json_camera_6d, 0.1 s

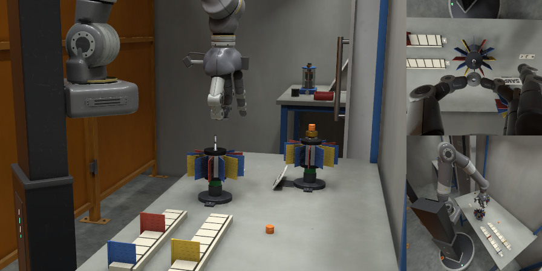R 48 -47 1337, -1 98 20, 30 -19 94, 26, tips 0 -26 158, 30 101 173, 0 23 161, -30 105 172. Base. Camera 1296, 0 -98 -20
{"arm": {"position": [0.048, -0.047, 1.337], "rotation": [-0.955, -0.065, 0.291, 0.298, -0.189, 0.936], "gripper": 0.026, "thumb": [0.000, -0.026, 0.158], "index": [0.030, 0.101, 0.173], "middle": [0.000, 0.023, 0.161], "ring": [-0.030, 0.105, 0.172]}, "base": [0.000, 0.000, 0.000]}

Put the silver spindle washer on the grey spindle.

{"arm": {"position": [0.047, -0.027, 1.342], "rotation": [-0.961, -0.055, 0.271, 0.277, -0.191, 0.942], "gripper": 0.011, "thumb": [0.000, -0.023, 0.157], "index": [0.030, 0.101, 0.174], "middle": [0.000, 0.018, 0.159], "ring": [-0.030, 0.112, 0.168]}, "base": [0.000, 0.000, 0.000]}
